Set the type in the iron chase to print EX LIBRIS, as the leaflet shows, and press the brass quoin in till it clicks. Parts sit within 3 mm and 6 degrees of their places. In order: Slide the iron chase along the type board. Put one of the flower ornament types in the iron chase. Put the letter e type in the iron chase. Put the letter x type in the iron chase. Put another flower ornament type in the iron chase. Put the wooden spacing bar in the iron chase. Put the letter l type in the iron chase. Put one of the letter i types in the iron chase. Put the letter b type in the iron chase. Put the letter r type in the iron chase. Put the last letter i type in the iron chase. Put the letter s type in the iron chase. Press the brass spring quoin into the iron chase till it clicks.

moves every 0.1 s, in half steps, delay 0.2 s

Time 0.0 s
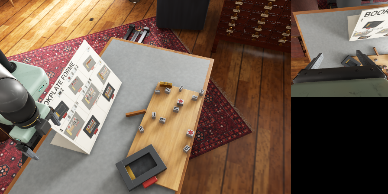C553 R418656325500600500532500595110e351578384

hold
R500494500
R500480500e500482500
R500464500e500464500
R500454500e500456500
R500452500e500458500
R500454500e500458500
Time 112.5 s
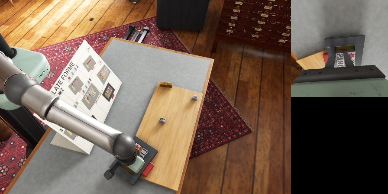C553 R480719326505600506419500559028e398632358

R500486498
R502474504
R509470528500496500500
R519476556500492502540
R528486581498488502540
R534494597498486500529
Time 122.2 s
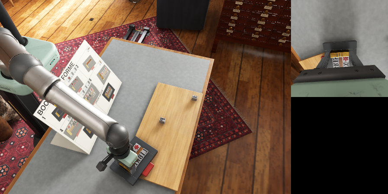C553 R473715325503600493419506558064e399626374

R502508500
R500510500
R500506500
hold
hold
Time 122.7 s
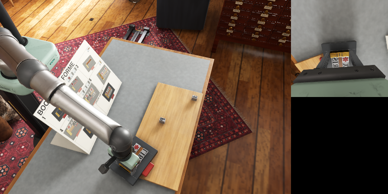C553 R473717325498600497419500559064e402633375

hold
hold
R500506498
R500512500
R498516500
R498516500
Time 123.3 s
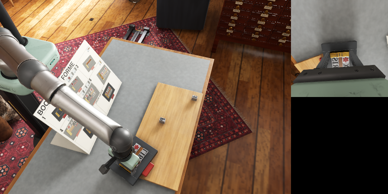C553 R473719325498600497419500558064e402634375

R498520500
R500524500
R500524498500500502500
hold
R500522500
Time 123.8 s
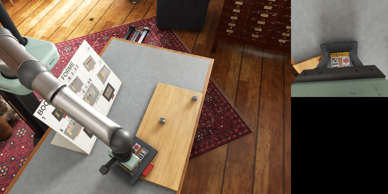C553 R473719325498600497419500559064e402635375

hold
hold
R500512500
R500504500
R500500500
R500496500
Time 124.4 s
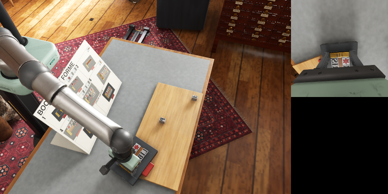C553 R473719325498600496419500559064e402635375

R500494500
hold
hold
R500496500
R500500500500500500510
R500500500500500500509
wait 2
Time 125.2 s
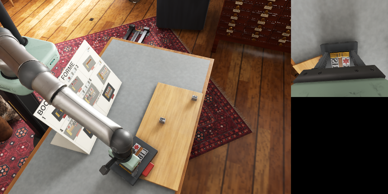C553 R473719325498600496419500559073e402635375

R500500500
R500488500
R498472502
R486452510
R473438521502500500518e462424493
R459424533e448402497
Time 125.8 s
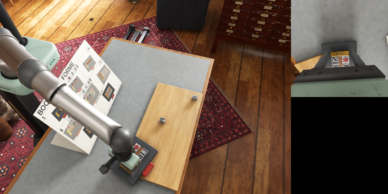C553 R473715325498600496419500559073e401629375

R451416541504500498500e442390507
R449418543
R451430541
R461454533502500500500
R471476523
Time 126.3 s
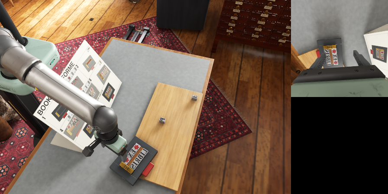C553 R461694335499600498419500559091e386602377

R486492512
R496496504502500500500
R500500500
hold
hold
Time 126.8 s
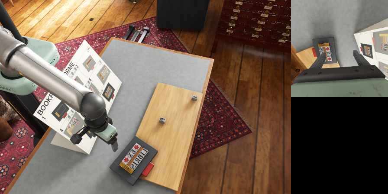C553 R456689339499600499419500559091e382596379

hold
hold
hold
hold
hold
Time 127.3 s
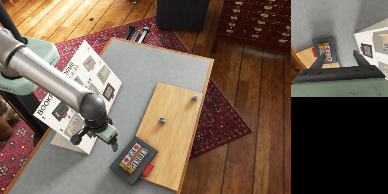C553 R456689339499600499419500559091e382597379

hold
hold
hold
hold
hold
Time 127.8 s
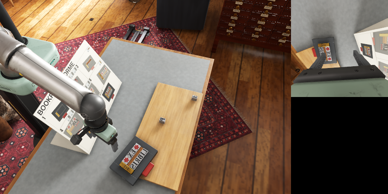C553 R456689339499600499419500559091e382597379

done
